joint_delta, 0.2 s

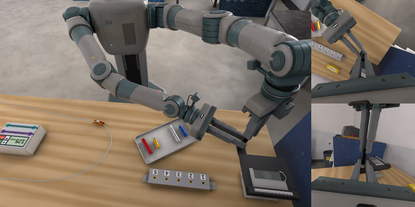R joints 78 -22 -77 40 -138 9 27, 792 441 102, 56 82 -11, 83 -56 0, 18. L joints 107 25 -94 23 92 -103 -156, 795 445 158, 5 2 -100, -44 90 -1, 13. Torso joints 496. Camera 1063 158 635, -65 1 -76, 5 100 -3

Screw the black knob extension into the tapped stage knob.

R500499501497497498499482 L500496501491501498513496
